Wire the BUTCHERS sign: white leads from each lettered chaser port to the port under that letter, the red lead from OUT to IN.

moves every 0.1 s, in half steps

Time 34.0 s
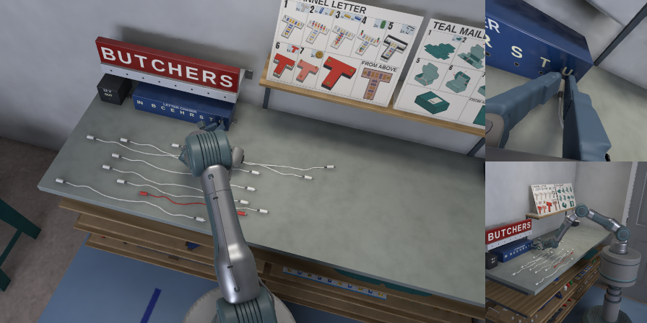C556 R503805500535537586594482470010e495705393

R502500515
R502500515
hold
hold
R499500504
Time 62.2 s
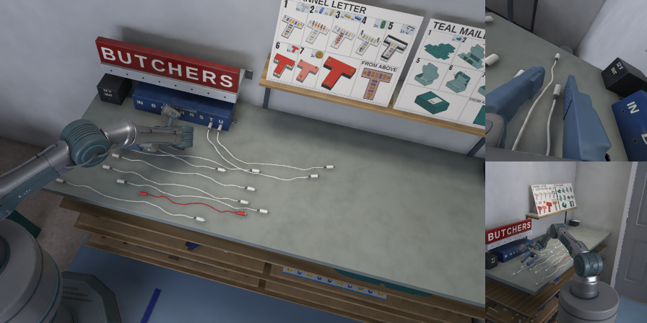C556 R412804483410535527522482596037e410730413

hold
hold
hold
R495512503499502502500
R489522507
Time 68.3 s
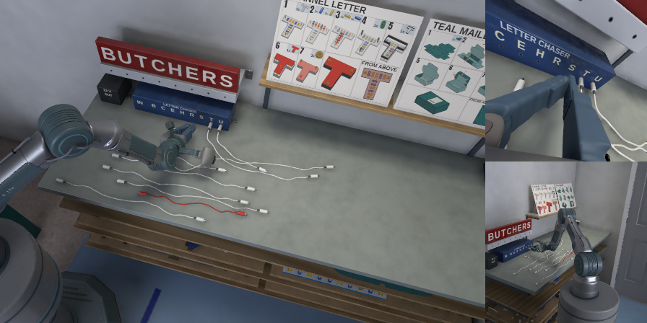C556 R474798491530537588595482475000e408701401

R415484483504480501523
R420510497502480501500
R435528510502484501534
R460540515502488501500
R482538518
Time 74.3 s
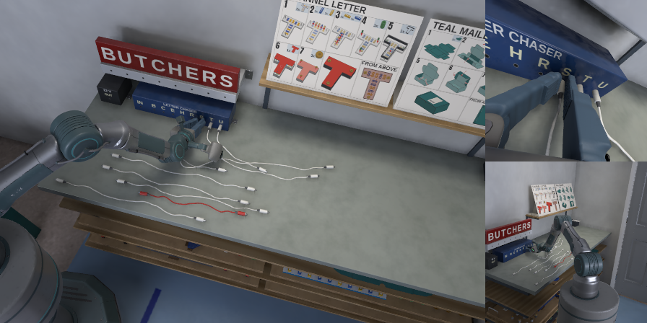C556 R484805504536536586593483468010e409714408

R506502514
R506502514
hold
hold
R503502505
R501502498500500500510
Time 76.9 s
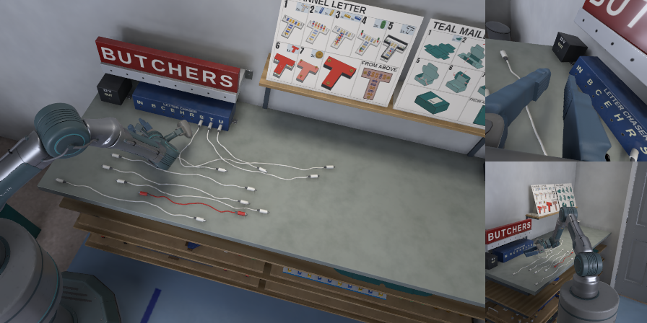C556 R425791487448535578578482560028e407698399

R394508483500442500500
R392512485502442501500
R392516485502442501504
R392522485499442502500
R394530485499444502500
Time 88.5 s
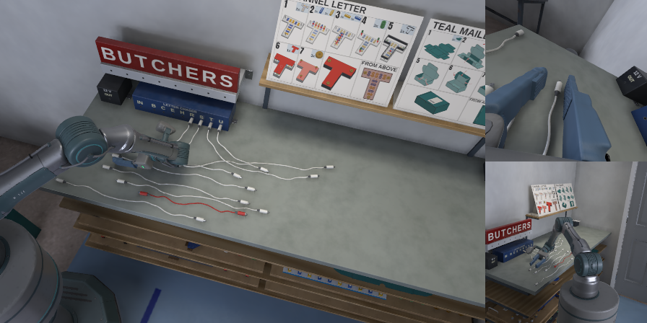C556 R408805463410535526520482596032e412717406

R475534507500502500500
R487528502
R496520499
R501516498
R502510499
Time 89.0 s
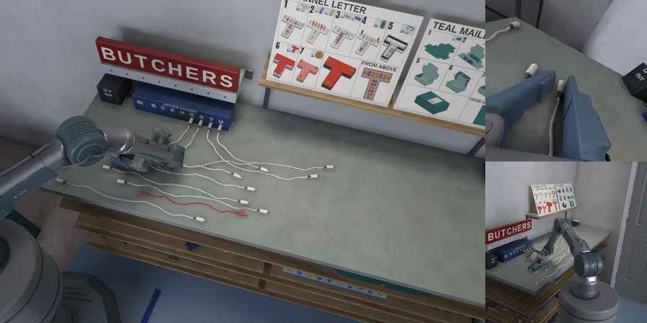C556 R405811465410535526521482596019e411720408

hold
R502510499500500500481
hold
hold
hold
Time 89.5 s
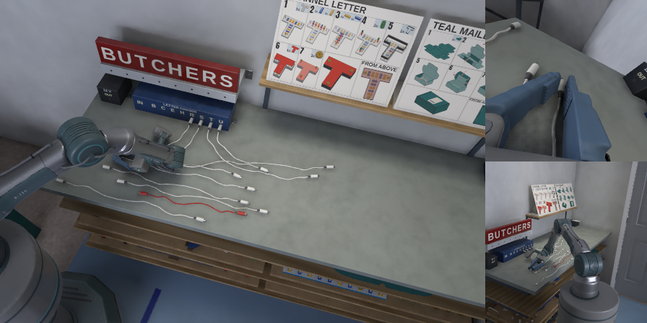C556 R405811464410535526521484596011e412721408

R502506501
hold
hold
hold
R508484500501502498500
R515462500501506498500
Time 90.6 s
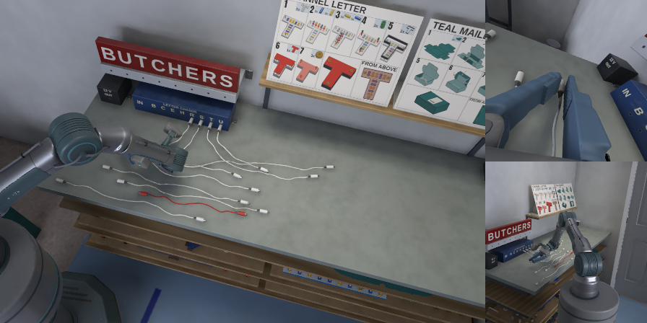C556 R416798468422536551548483586010e412707399

R577486529500556500500
R576498531500556500500
R574504532498556499500
R573508534498556499500
R573510536498556499500
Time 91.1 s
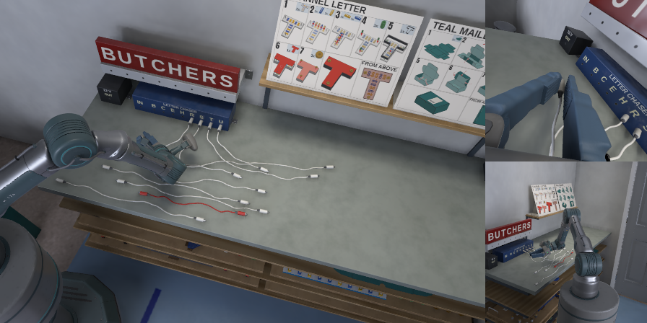C556 R434796477453536581582484555010e412701394

R570514537499556498500
R570518539499556498500
R567520543499556498500
R566522546500556500500
R559524553498556499500
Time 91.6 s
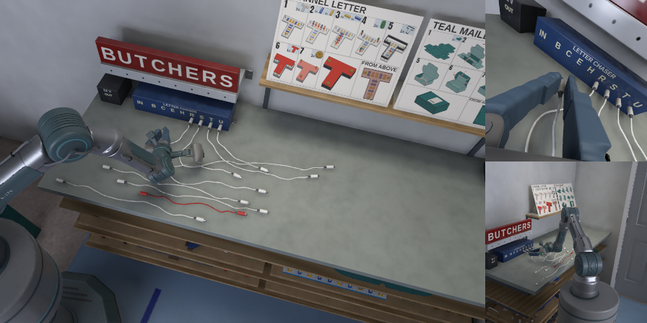C556 R451800487496537593598483511010e409699397

R557526554498554499500
R544524555498548499500
R535520550499540498500
R524516547499530498500
R515514540500520500500
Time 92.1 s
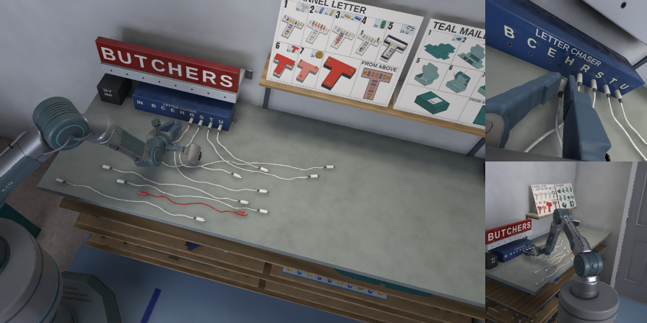C556 R462804500531538587595483474010e402702408

R507510525
hold
hold
R501502498
hold
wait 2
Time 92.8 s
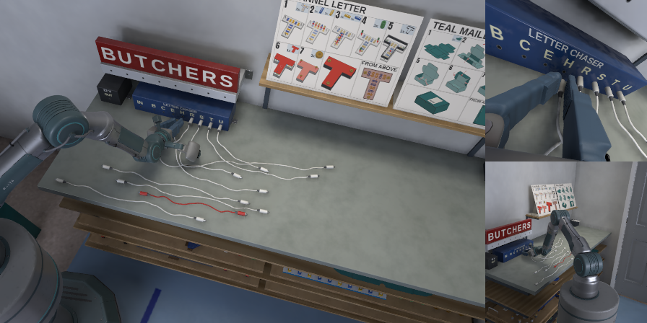C556 R463806503534538586594483470010e401704411

R505500506502500499500
R509500513505498497500
R508500515
R507500512
R505500512
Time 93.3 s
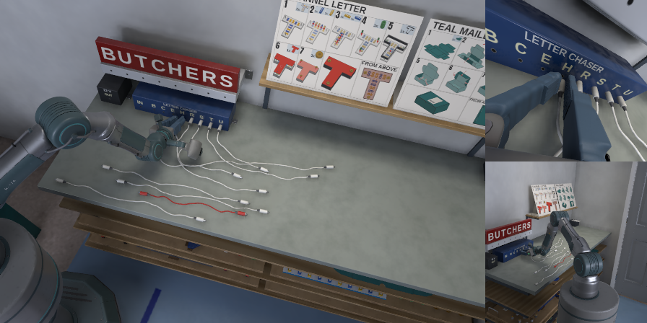C556 R464805506534535587594483471010e402706412

R503502509
R504502507
R504500507
R505500510
R504500514
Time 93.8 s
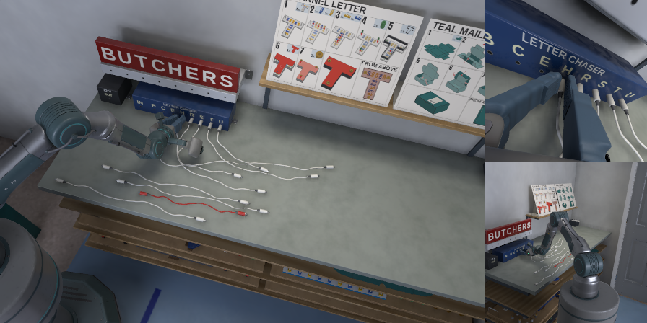C556 R465805508533536587594483471010e402707412

R504502514
R506502516
R505500518
R506498521
R506498521
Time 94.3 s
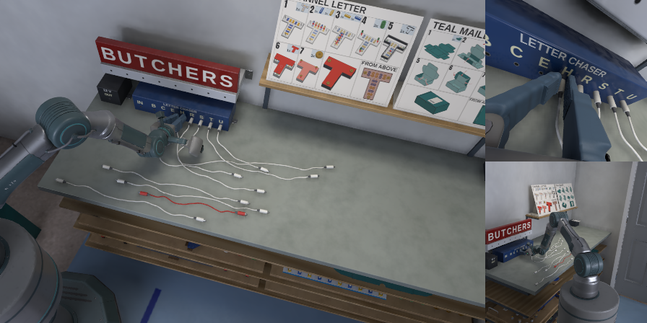C556 R465805510533537587594483471010e401708413

hold
hold
R503500505
R501500498504500499510
R501500498504500499509
R501500498
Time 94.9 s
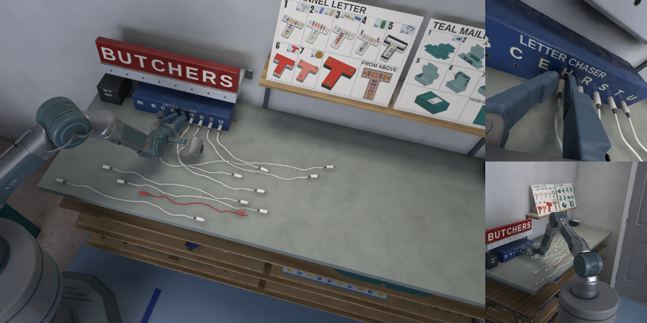C556 R465805510534535587594483471021e401708413

hold
hold
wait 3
R501502496
hold
hold
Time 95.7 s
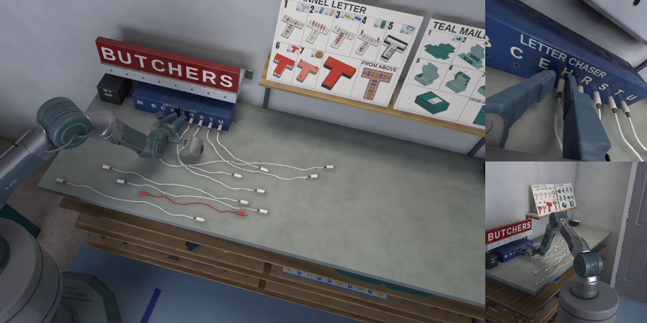C556 R465805509534535588594483471019e402708413

hold
R498490487
R493478473
R485464458500494500500
R475460449500486500500
R461458441500470500500
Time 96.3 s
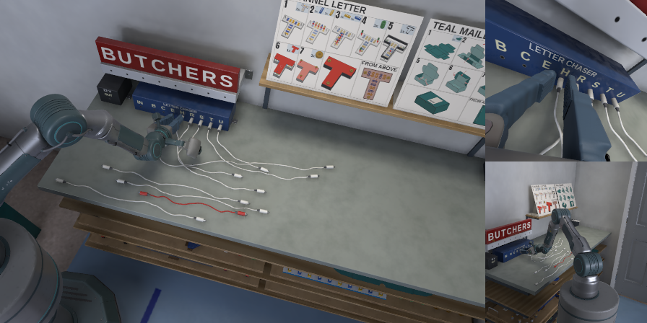C556 R462799503530535589595482474019e401700408

R450464437500454500503
R444474436499444502500
R440482436499440502500
R438486436501438502500
R438488436502438501500
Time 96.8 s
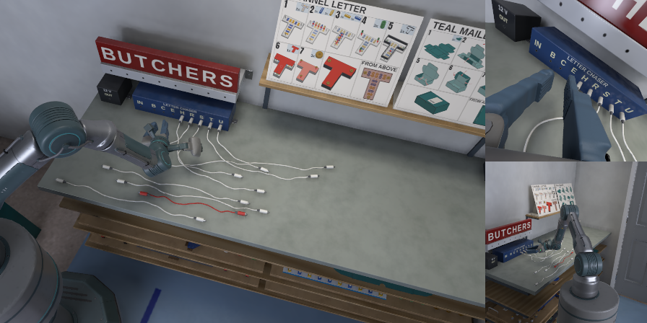C556 R447792487490535593597482517022e407695396

R437494438502438501500
R436496440500438500504
R438500440499438502500
R439502438499440502500
R437506438500440500500
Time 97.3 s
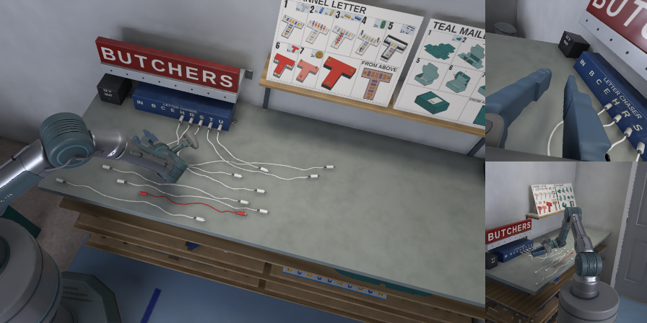C556 R432791473445535576576483563026e412699392

R437508438502440501503
R435512439502438501500
R435516439499438502500
R432524440499438502500
R433530443500442500504
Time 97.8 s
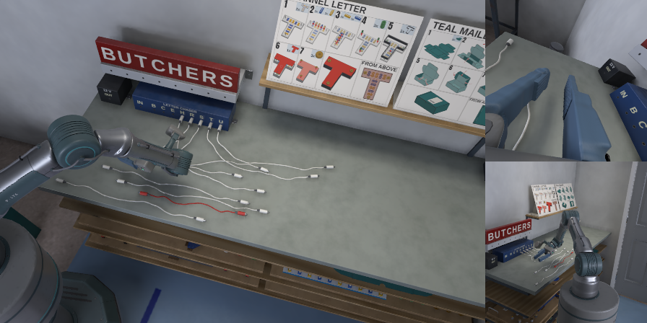C556 R417793459417535544540483590029e413706397

R439538453502448501500
R448540464500456500500
R461542478499468502500
R472536488500480500500
R485524494
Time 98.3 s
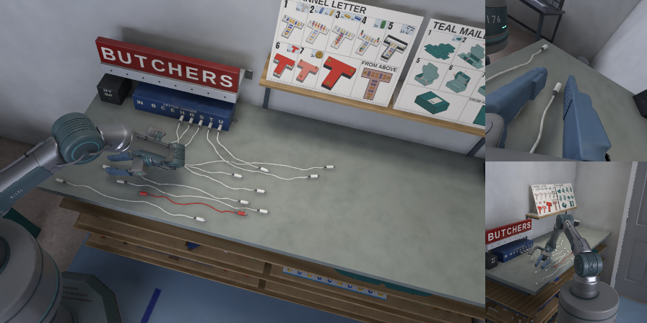C556 R404803450407535510504483598033e411713405

hold
hold
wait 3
R502500501
hold
R500502500
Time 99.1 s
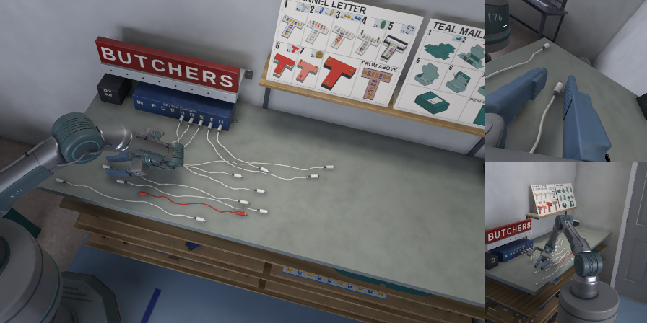C556 R403804450407535509503483598033e411713405

hold
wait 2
R489514503500508500486
R475526507500516500500
R476532505499516502500
R487528502
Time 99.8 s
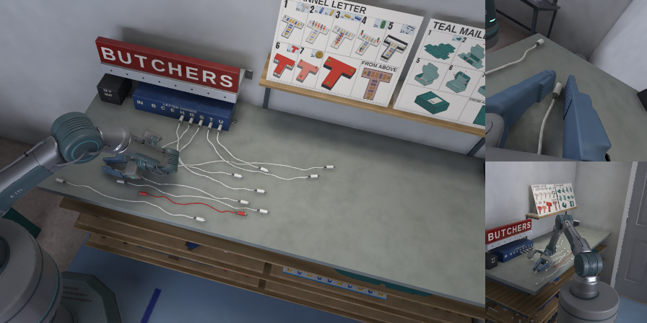C556 R399808452408535516511483598019e411713405

R498524499
R500516500
R501510498
hold
R501506498501500498481
hold
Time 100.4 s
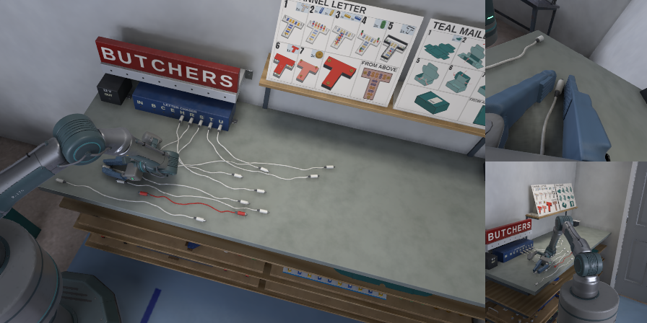C556 R398811452408535517512484598019e411715406

hold
hold
hold
R502504499
hold
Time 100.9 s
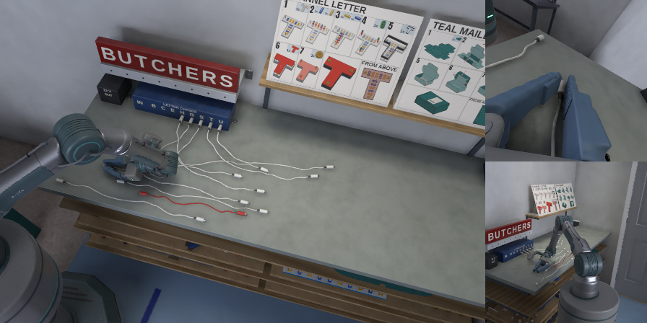C556 R398811452408535517512483598010e411715406

hold
R508482500500502500500
R515458505500506500500
R530440513500520500500
R542442521500534500500
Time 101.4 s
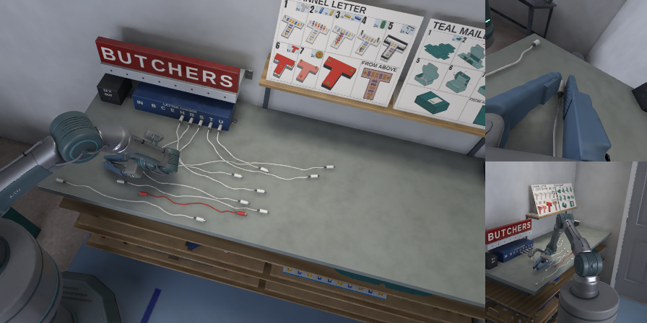C556 R401804453409536522517483597010e410710403

R557452533500548500500
R566464546500554500500
R570478552500558500500
R572490554500558500500
R570500554500560500500
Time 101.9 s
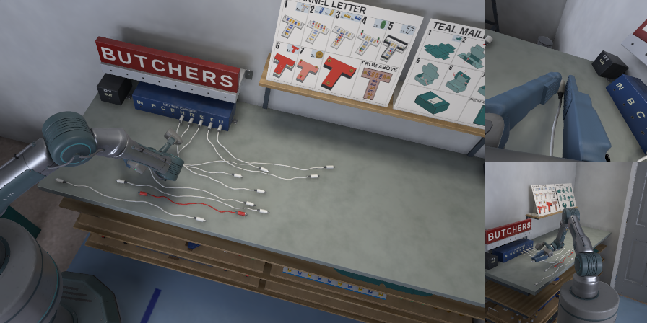C556 R416796465428536559558483580010e411701395

R568506553498560499500
R568510553499560498500
R565512555499558498500
R565516557499558498500
R563516556499560498500
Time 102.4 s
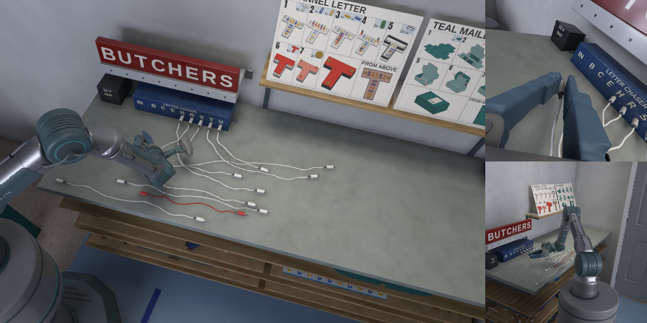C556 R433797479465536586589483543010e409697394

R560520557498560499500
R558522559498560499500
R557524563498558499500
R554526566499558498500
R544524563499552498500
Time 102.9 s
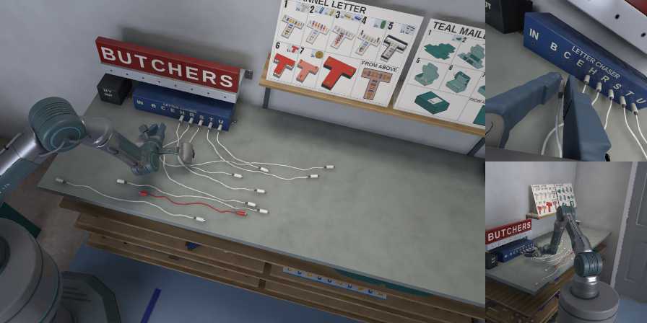C556 R447802494511537592598484495010e403697404

R535524558499544498500
R525518551498532499500
R517516542498520499500
R507510525500510500500
hold
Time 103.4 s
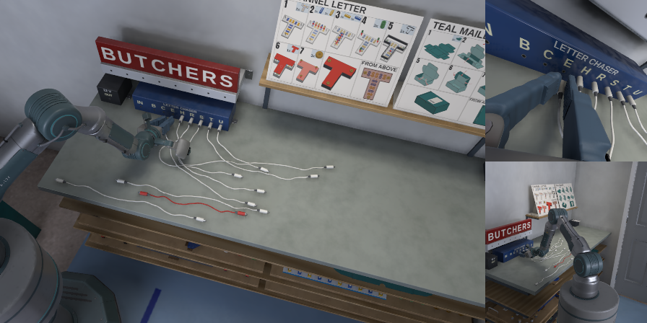C556 R453806506534538586594483471010e397701414

hold
hold
hold
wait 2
R507498506502502499500
R509496511504504499500
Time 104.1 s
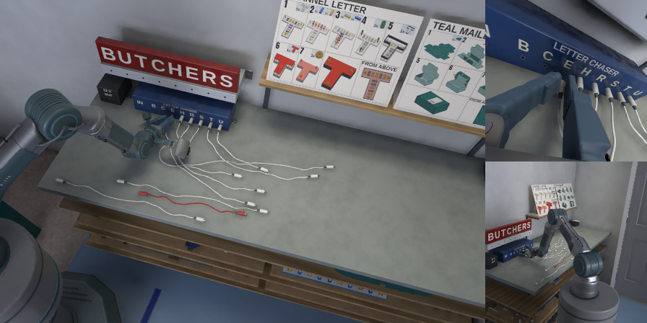C556 R454805507535537586594483470010e397702414

R508496515504504499500
R505500512
R505502512
R505502510
R504500507
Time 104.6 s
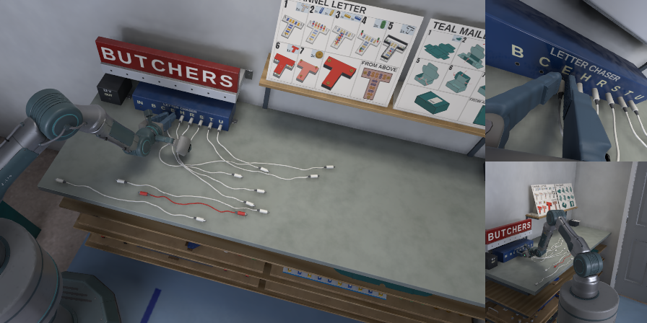C556 R455805510536535586593483468010e396703416

R502500507
R503500509
R505500512
R504500514
R504500516
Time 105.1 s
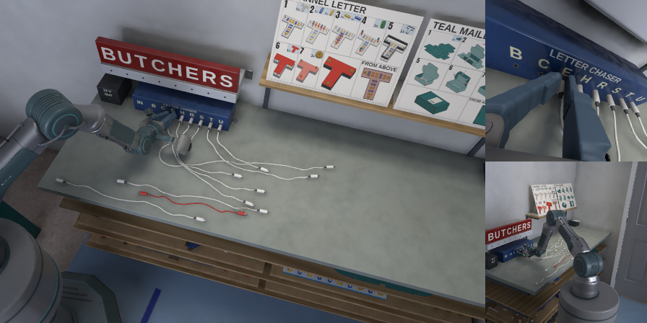C556 R455805511536536586593483468010e396704416

R505500518
R505500518
hold
hold
R502500507
R500500500502500499510
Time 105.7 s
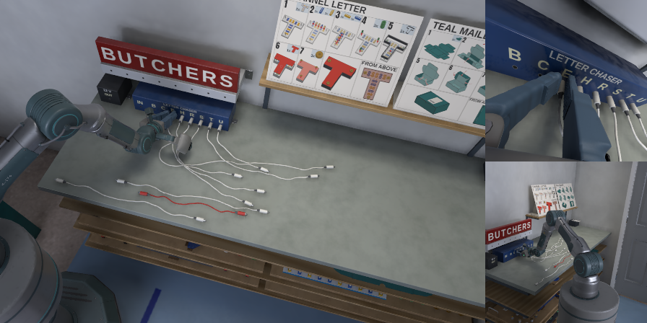C556 R455805512536536586593483468010e396704417

R501500498
hold
hold
hold
hold
R498490487
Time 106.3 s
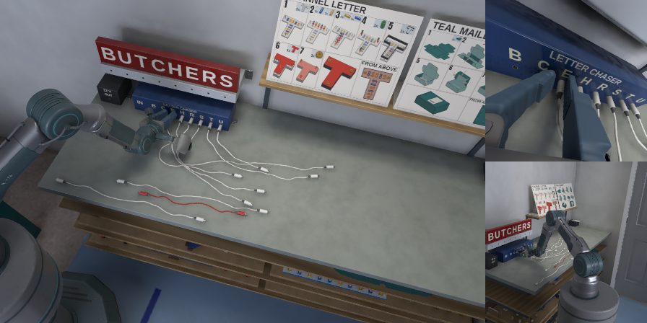C556 R455805512536535586593483468020e396704417

R493478475499498502500
R488466457500494500500
R483462445500486500500
R476462432500472500500
R471464427500456500500
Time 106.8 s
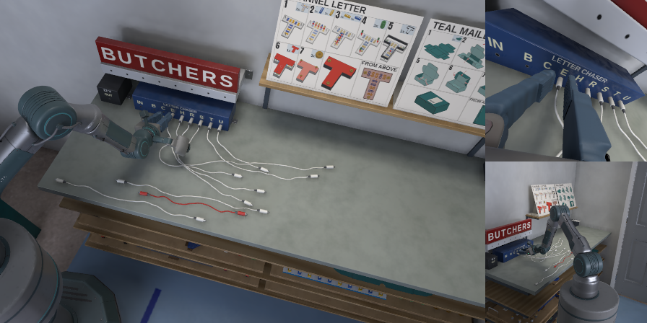C556 R452798504531535588595483474020e396695409

R469474422502446501500
R467482420501442502503
R467486420499442502500
R469488420500440500505
R469494420502440501500
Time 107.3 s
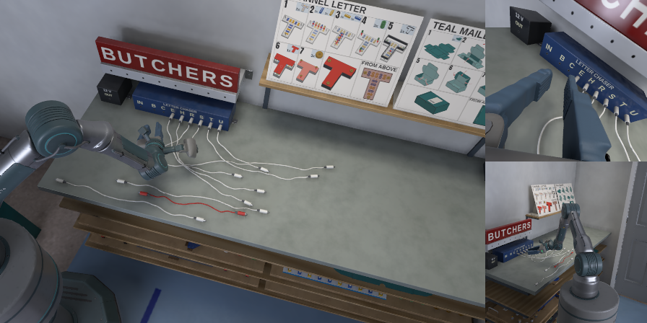C556 R443792485490536593597483517025e406692394

R470498418501440502500
R470500418499442502500
R470502418500442500503
R468504418500440500500
R469508416502440501500
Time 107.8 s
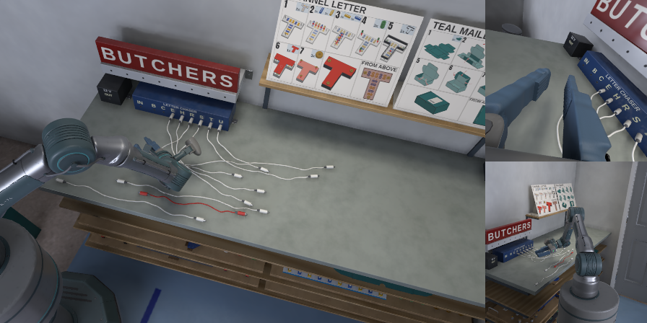C556 R435791463443535574574483565028e414699387

R469512416502440501500
R467516413500442500503
R465524415499442502500
R462530418499444502500
R462540432501448502500
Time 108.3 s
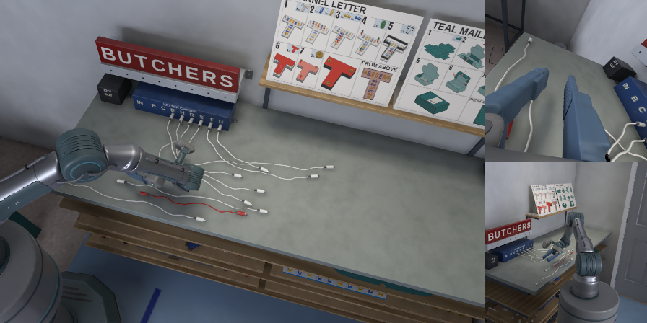C556 R426795443415535538535483592031e419709388

R463544449502458501503
R469544470500470500500
R477538485500482500500
R487524494500490500500
hold
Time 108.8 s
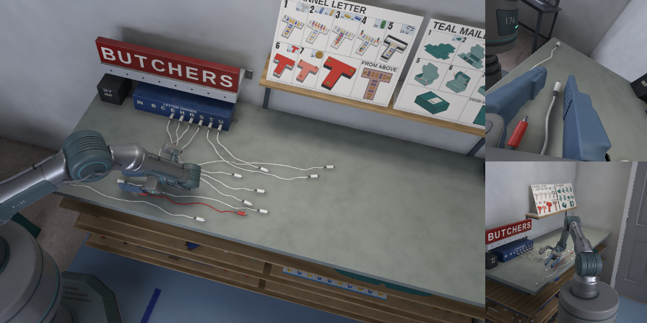C556 R419804436408535518513483598034e419716393

hold
hold
R489516503500508500485
R476528505500512500500
R476534503500510500500
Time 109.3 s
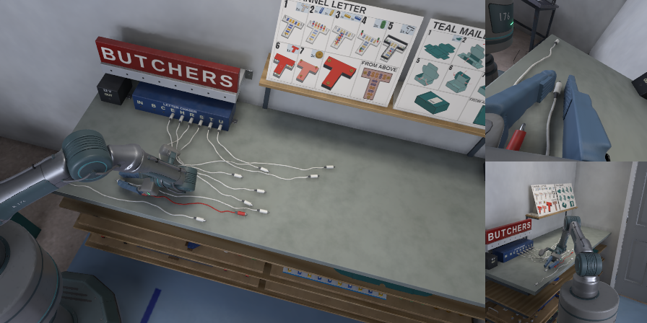C556 R416807437409535522517483597019e419715393

R487528502
R496522499
R499516498
hold
R502508499
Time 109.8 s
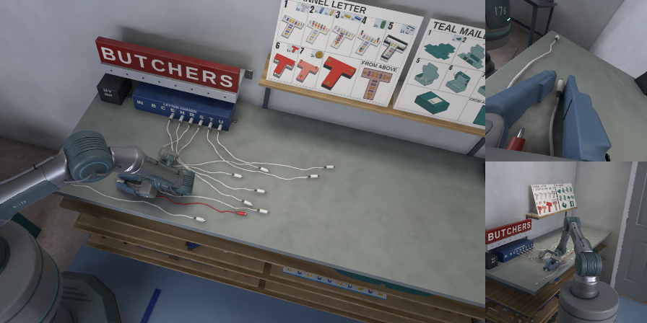C556 R414811437409535523517483597019e419717394

R502508499500500500481
hold
hold
hold
hold
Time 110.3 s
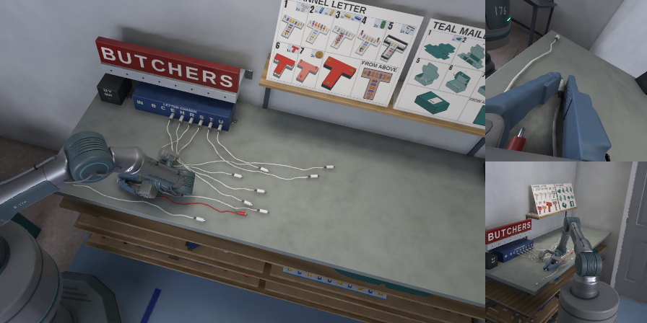C556 R414811437409535522518483597011e420717394

hold
hold
hold
R491484502501502498500
R477464506500506500500
R445452517500516500500
